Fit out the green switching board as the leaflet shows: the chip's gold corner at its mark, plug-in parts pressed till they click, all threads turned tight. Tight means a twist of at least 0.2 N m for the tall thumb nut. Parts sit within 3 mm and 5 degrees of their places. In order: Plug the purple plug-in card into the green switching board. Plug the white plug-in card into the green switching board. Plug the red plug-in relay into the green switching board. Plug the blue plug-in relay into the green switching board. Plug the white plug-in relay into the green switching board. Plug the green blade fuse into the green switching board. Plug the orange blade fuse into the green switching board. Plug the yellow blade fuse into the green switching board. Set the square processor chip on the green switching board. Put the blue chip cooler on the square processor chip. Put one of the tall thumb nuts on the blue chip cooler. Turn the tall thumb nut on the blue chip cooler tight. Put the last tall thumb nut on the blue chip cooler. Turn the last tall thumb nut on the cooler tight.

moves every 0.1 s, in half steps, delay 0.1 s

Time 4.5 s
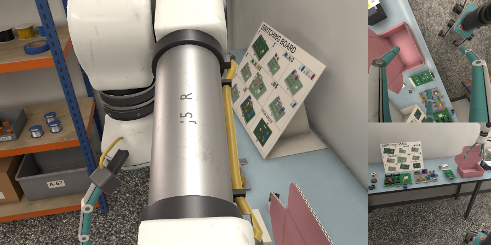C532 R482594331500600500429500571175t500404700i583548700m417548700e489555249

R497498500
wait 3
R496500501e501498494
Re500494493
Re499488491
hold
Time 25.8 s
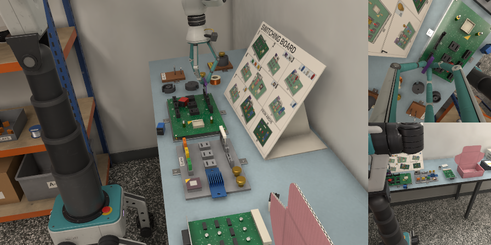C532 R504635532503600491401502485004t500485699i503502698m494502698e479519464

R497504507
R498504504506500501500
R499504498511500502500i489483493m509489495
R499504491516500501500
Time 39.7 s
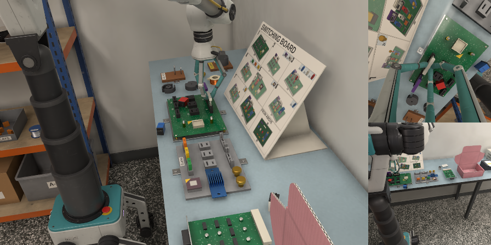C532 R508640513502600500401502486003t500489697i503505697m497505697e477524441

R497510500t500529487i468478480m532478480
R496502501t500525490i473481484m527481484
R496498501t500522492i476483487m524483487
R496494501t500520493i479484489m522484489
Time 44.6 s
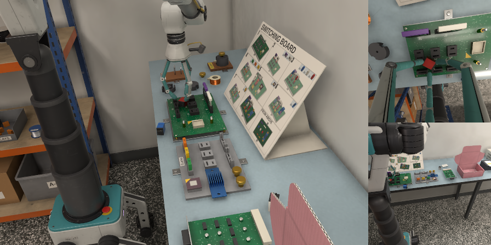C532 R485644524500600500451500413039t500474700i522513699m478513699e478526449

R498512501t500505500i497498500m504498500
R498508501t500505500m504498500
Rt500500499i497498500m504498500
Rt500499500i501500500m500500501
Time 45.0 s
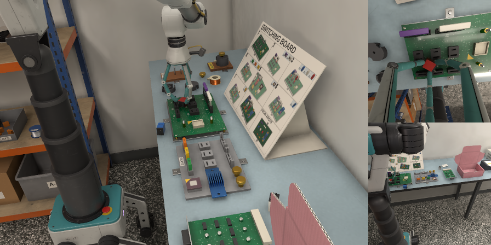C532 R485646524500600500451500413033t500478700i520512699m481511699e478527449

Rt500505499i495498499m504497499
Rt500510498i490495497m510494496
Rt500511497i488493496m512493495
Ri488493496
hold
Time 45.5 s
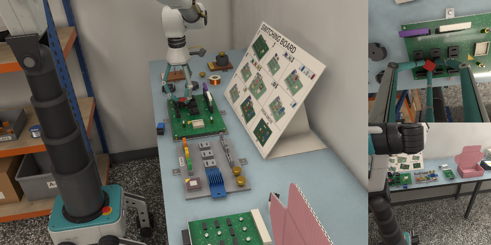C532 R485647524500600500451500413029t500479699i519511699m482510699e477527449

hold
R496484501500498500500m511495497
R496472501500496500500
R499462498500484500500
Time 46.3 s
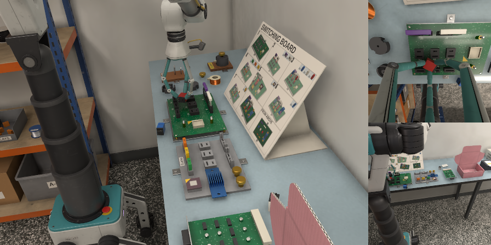C532 R486641523500600500464500407029t500480699i519511699m483511699e478523446

R527486452500412500500e493488459
R531492449500408500500e491496455
R527498452500406500500i487495496m511494496e490500458
R523502460500414500500e493498469
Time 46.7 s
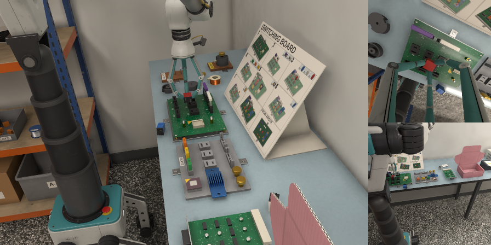C532 R491638514500600500517500402029t500480699i519511699m483511699e476520438

R519504467500424500500e493500473
R514504478499442498500e495506482
R510508486499460498500e495510486
R503510493500478500500e497510492
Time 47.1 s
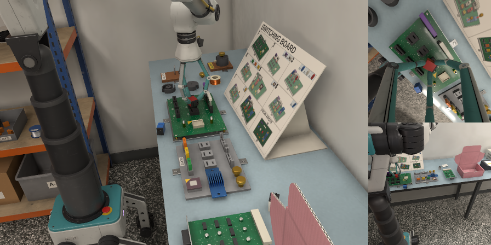C532 R494639509500600500555500417029t500480699i519512699m482511699e475520435

R499512498500490500500
R498508501
hold
hold
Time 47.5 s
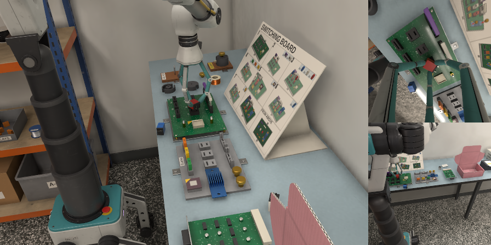C532 R495641508500600500561500421029t500480699i519512699m482511699e475521435

hold
R497502502500500503500
R495508503i488493496m512495496
R495512503500500503500
R497512502
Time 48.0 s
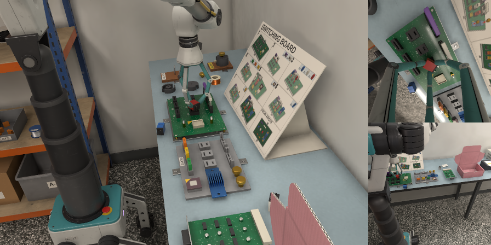C532 R494642508499600500561501421029t500480699i519511699m482511699e475522436

R498508501
R498506501
hold
hold
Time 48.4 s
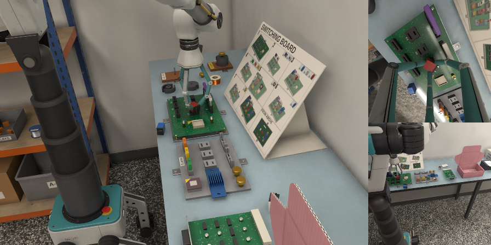C532 R494644508498600500561501421029t500480699i519511699m483511699e475523436

hold
Rt500504499i494497498m506497498
R498498501t500501500i500500501m500500501
Rt500499500i501500500m499500500
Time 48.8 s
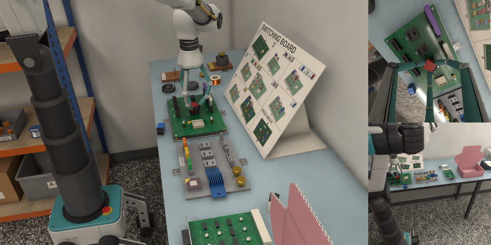C532 R494644508498600500561501421029t500480699i519511699m482511699e475523436

Rt500498500i501501500m499501500
Rt500498500i502501500m499501500
R498494501t500501500i500500499m501500500
R498482501t500495500i506503500m496503500
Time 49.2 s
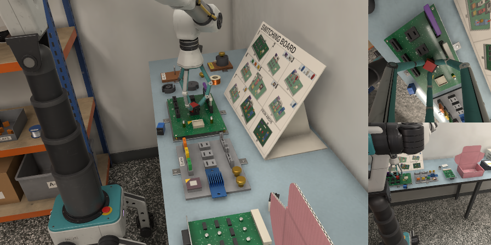C532 R494644508498600500561501421033t500478699i520511699m480512700e475523436

R497468502t500494500i507504500
R496468505496506498500m496502500
R493474507491514494500t500498501i501501501
R489484512484526487500m499500500
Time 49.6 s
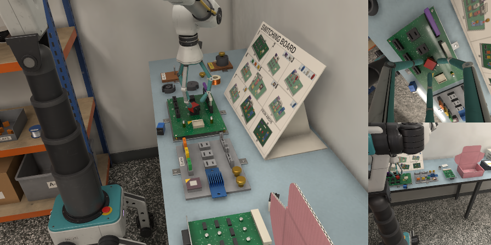C532 R494640508499600499560500420045t500472699i526515699m476514700e475521435

R485492517477540477500t500499500i499499500m499500500
R480496521472554466500
R481498525467564457500
R479500526467570450500
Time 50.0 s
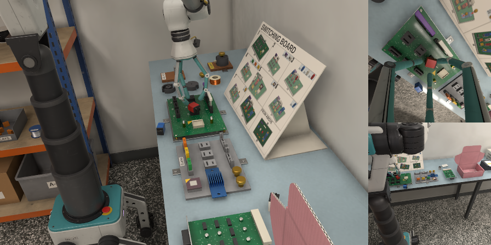C532 R493639510512598482533479408045t500471699i525514699m475514700e479517451

R479502526470572443500
R482504523474570438500
R484508519477566436500e480536646
R487510516483556437500
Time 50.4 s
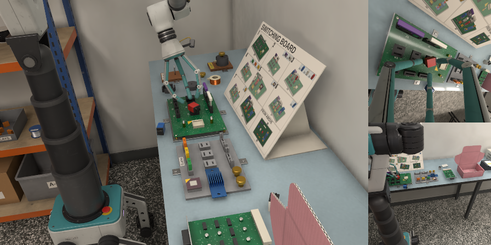C532 R491639512529588461492462408045t500471699i525514699m475514700e479518469

R490510514487546443500e474550596
R492508510492534457500e480554558
R495508503495522469500e485552530
R499506498497512482500
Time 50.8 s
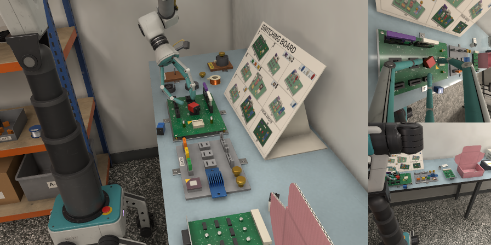C532 R491640513541574446458463417045t500471699i525514699m475514700e475526486

R499508496
R500506497
R499504498
hold
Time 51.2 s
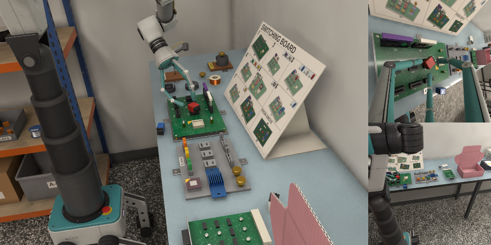C532 R491641512543571444453465419045t500471699i525514699m475514700e474530488

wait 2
R500500497
R504504495500496500500
R506510491
R508512490499496498500
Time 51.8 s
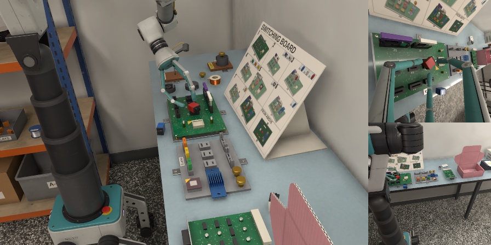C532 R492642511543571445454465419045t500471699i525514699m475514700e474530487

R506512488
R506510491t500502500i498499500m503498500
R504508495500498500500t500504500i496498500m505497500
R502504496t500504500
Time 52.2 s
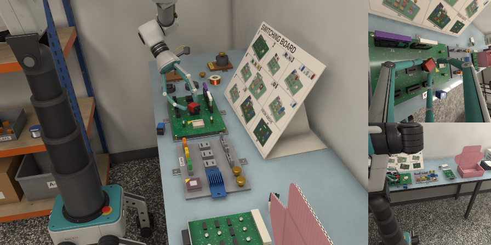C532 R493644510545570445455465418044t500472699i525514699m476514700e474531486

Rt500504500i496498500m505497500
Rt500504500i496498500m504497500
Rt500504500m505497500
Rt500499500i496498500m500500499
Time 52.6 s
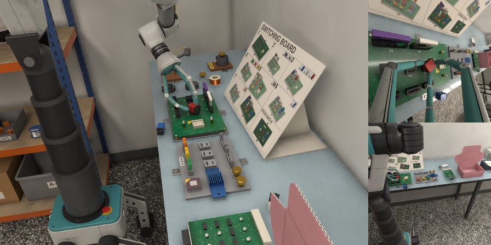C532 R494645509545571445455465418032t500477699i520511699m481511700e474531486

Rm500500499
Ri497498501
Ri497498500
Ri496498500
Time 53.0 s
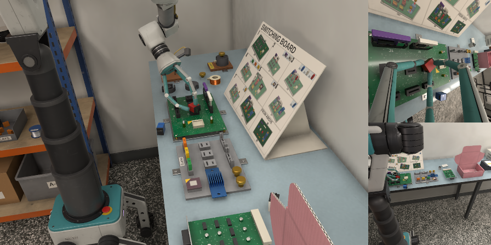C532 R494645509545571445455465418030t500476699i516509699m481511699e474531486

Ri495497500
hold
Rt500501500i499499500m501499500
Rt500506498i494496497m506496498
Rt500505499i495497498
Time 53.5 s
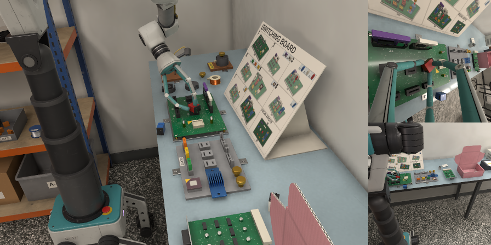C532 R494645509545571445455465418027t500476699i512507700m481511699e474531486

Rt500505499i494497497
Rt500505499i493496497m507496498
Rt500506499i492495497m508495498
hold
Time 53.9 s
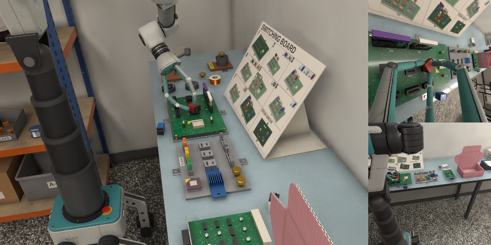C532 R494645509545571445455465418024t500478699i511506699m483511699e474531486

Rt500506498i492495497m508494497
Rt500507498i491495497m509493497
Rt500508498i489494497m511492497
R498498501i489494496m511492496
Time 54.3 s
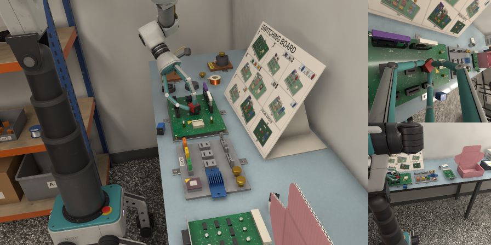C532 R494644509545570445455465418023t500478699i511506699m483511699e474531486

R498488501t500508498
R498476501503502500500
R495470496511502502500t500507498i493497498m509493496
R492468489522504504500t500506498i499500500m507493497
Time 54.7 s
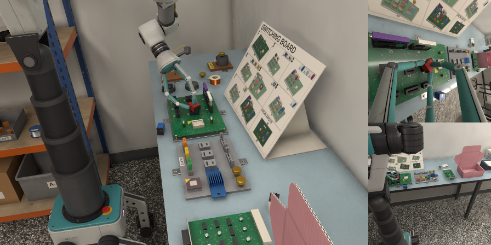C532 R494643509545571445455465418020t500478699i507504698m484511699e474530486

R487474478536506506500
R484476467548510510500i497499500m507492497
R477480457564514514500t500506499i497499500
R473482451575518521500t500507499i496498499m508491497
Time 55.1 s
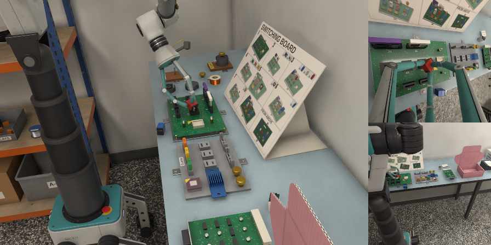C532 R491640505538585464452485413021t500478699i508505699m484511699e479521464

R469486446582522526500t500508498i495498498m509490496
R467490442584524529500t500509498i494497498m510490496
R468492444583524535500t500509497i495498498e405506245
R469494446581524539500m511489495e383516269
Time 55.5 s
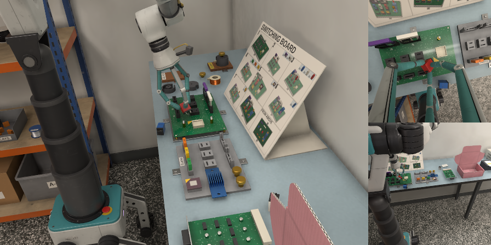C532 R486639499524597498443512419020t500478699i507504698m483510699e475519432

R476498451576524542500e374532305
R483502458571524543500m510489496
R492504464561520538500
R498506470549516532500
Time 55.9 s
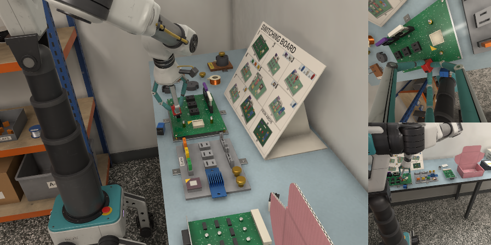C532 R479639494500591541426528438020t500478699i507504698m483510699e452525394

R501510477536512524500i497498499
R500512486524508517500
R498512494t500508498i499499500m508490496
R497512500t500506499i500500501m507492497
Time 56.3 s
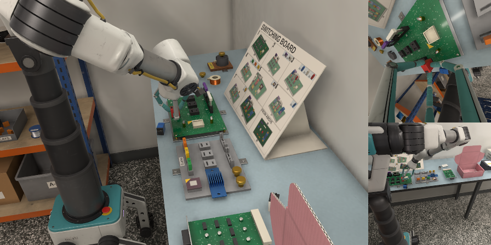C532 R479640491493583555420528447020t500478699i507504698m483510699e444532389

R497508502503502500500
Ri499500499m508491496
hold
hold
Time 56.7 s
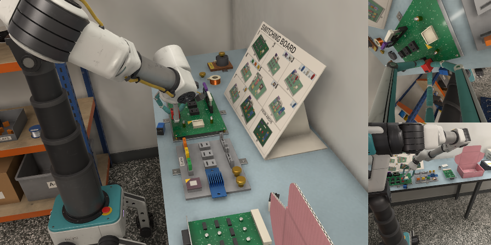C532 R479642491493582557419529448021t500478699i508505698m484510699e442534388

hold
R495502503491500497500
R495504503482500495500
R496506505482500495500
